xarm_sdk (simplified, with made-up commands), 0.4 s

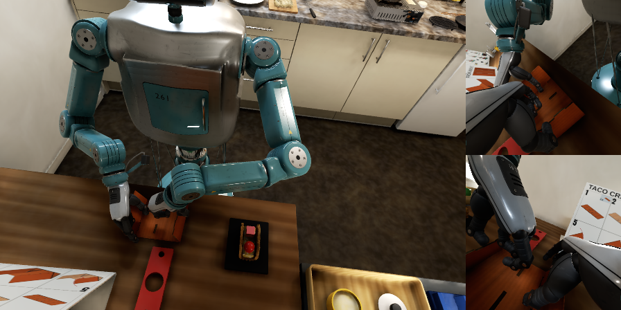R 470 -40 25, 13 41 -90, 99 4 16, 51, tips 16 2 125, 15 93 125, 6 44 74. L 438 47 43, 0 22 -97, -1 97 22, 22, tips 16 -23 104, 16 -75 108, 6 -44 74. Base. Camera 755 197 747, -63 0 -78, -11 99 8
right.set_servo_cartesian([470.4, -40.1, 24.6, 170.2, -23.5, 96.1])
right.set_gripper_position(456)
right.move_thumb(15.7, 1.7, 124.5)
right.move_index(15.1, 92.6, 125.4)
right.move_middle(6.2, 43.8, 73.9)
left.set_servo_cartesian([437.8, 46.6, 43.0, 167.1, 0.1, -179.4])
left.set_gripper_position(194)
left.move_thumb(16.2, -22.7, 104.1)
left.move_index(16.3, -75.2, 107.6)
left.move_middle(6.0, -43.9, 74.2)
base.move(0.0, 0.0, 0.0)

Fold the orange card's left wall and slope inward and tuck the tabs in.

right.set_servo_cartesian([469.8, -39.8, 9.3, 169.1, -22.8, 96.5])
right.set_gripper_position(493)
right.move_thumb(7.6, -2.5, 122.5)
right.move_index(15.7, 92.0, 125.4)
right.move_middle(6.2, 43.8, 74.0)
left.set_servo_cartesian([438.8, 41.6, 39.6, 167.4, -0.1, -179.4])
left.set_gripper_position(220)
left.move_thumb(16.2, -20.1, 105.1)
left.move_index(16.3, -75.3, 107.7)
left.move_middle(6.0, -43.3, 74.2)
base.move(0.1, 0.2, 0.0)
